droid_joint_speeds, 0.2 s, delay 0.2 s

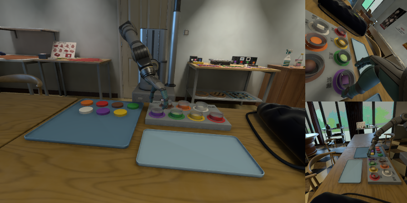R joints 55 36 69 106 -15 31 -34, 514 85 77, 0 0 -100, 69 72 0, 70, tips 13 -2 105, 20 81 105, 6 80 105. Torso joints 396. Base. Camera 1076 102 299, -93 -6 -36, -9 100 4

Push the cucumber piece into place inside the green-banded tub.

[-0.08, -0.19, -0.03, 0.20, 0.09, -0.55, 0.31, 0.13, 0.000, 0.000, 0.000, 0.000, 0.000, 0.000, 0.000, 0.000, 0.000, 0.000, 0.000, 0.000, 0.00]
